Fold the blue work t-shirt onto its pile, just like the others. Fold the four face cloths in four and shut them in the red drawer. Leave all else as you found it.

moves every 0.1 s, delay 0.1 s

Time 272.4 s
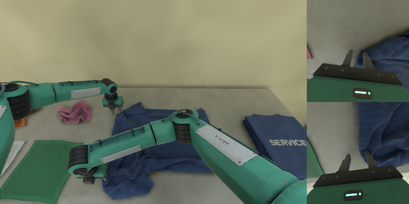C546 R440669293500600500600500499050e529602314 L442670386500600500600500499050e391575319 E500546

R499492500 L495491499
R501485500 L494484499
R503477501 L493476499
R503471502 L493471499e491485496
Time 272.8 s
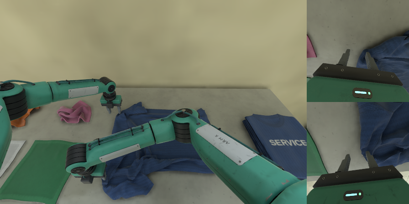C546 R440665293500600500600500499050e530600316 L439666386500600500600500499050e388572317 E500546

R503470502 L493470500e493484498
R504474503 L492474499
R507480504 L491479498500500500500
R511483506e510489507 L490483498
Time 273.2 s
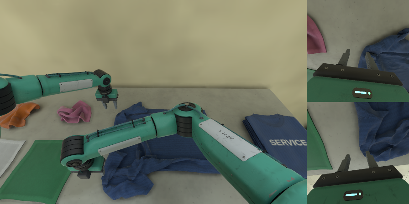C546 R441655294500600500600500499050e530596318 L436655386500600500600500499050e385567316 E500546

R519486508e517490509 L489486496
R526487511e525493510 L489486495
R534488512e532494511 L488487494
R539489514e538493511 L488488493
